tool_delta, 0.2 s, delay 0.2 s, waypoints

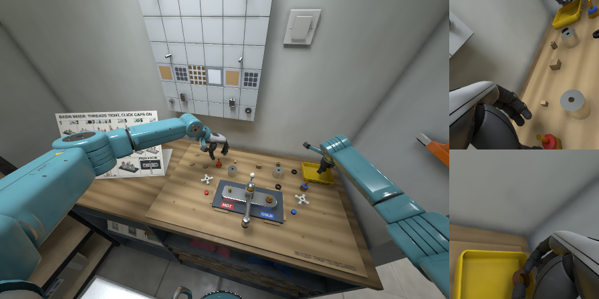R 438 517 429, -1 100 -1, 85 1 53, 10, tips 17 29 107, 18 63 109, 6 45 63. L -28 484 496, 0 100 0, -78 0 -62, 42, tips 15 -18 124, 24 -75 125, 6 -75 125. Base. Camera 577, 0 67 74, 100 0 0

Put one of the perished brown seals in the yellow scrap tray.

R500505500499500501490t500504497i501493497m500500500 L500499501500500500501t500500500i500500500m500500500 B499500500
